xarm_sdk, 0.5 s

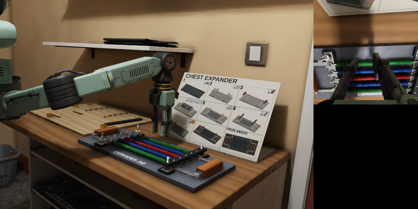R 604 -437 70, 0 -1 -100, -5 -100 1, 38. Base. Camera -178 -1083 354, 75 64 -19, 66 -75 5
arm.set_servo_cartesian([604.0, -437.5, 70.1, 179.6, -0.1, -2.9])
arm.set_gripper_position(272)
base.move(0.0, 0.0, 0.0)

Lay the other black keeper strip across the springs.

arm.set_servo_cartesian([653.4, -320.0, 59.0, 180.1, -0.1, -4.4])
base.move(0.0, 0.1, 0.0)
